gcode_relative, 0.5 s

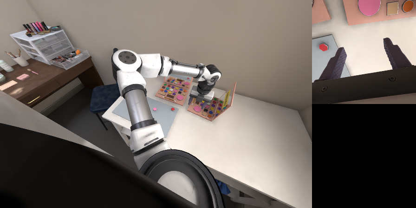R 701 -22 118, 1 -1 -100, -1 -100 1, 70. Base. Camera 238 32 622, 56 27 -78, 43 -90 0

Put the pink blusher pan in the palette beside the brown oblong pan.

M2
